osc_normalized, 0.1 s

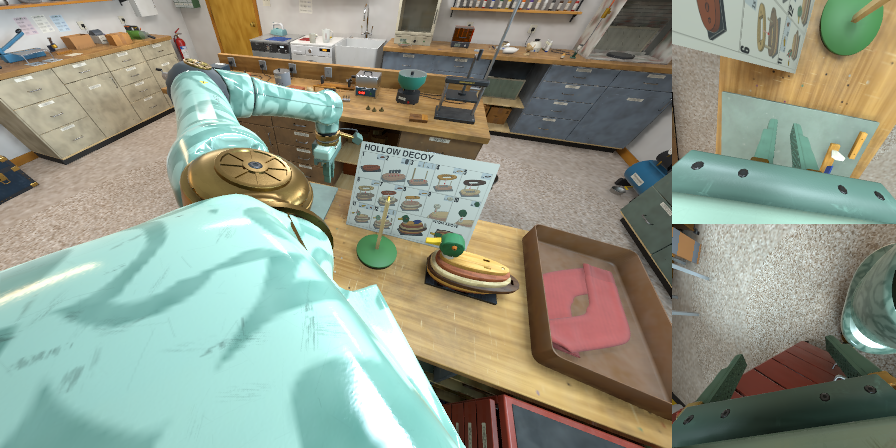R 16 -340 735, -37 -26 -89, 9 94 -31, 110. L 254 641 1041, 1 0 -100, -63 -78 -1, 20. Base. Head 69 48. Camera 61 74 1482, 24 62 -75, 93 -36 0

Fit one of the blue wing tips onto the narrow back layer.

[0.000, 0.000, 0.000, 0.000, 0.000, 0.000, -1.00, -0.179, 0.013, -0.012, -0.002, -0.005, -0.001, 0.64, 0.000, 0.000, 0.000, 0.000, 0.000]
